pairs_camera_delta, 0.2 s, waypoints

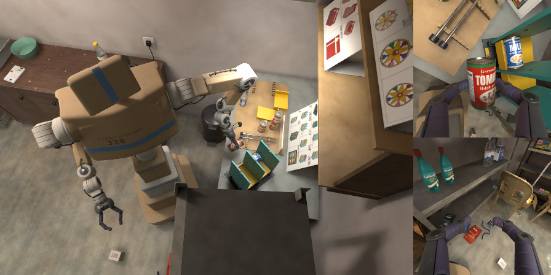R -464 443 1254, 42 90 14, -86 44 -27, 40, tips 0 -29 146, 0 28 147. L 169 40 1479, 37 61 70, 39 58 -71, 45, tips 0 31 145, 0 -31 146. Base. Camera 2306, -1 -44 -90

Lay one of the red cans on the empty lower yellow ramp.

R: position x=+0 y=+0 z=+0 rotation rx=+0.0 ry=+0.0 rz=+0.0 grip=+1 thumb thumb_x=+0 thumb_y=+1 thumb_z=+0 index index_x=+0 index_y=+1 index_z=-1 | L: position x=-13 y=+41 z=-11 rotation rx=-9.6 ry=-1.5 rz=+2.3 grip=-15 thumb thumb_x=+0 thumb_y=-32 thumb_z=-13 index index_x=+0 index_y=+45 index_z=-21 | base forward=+0 left=+0 turn_left=+0.0
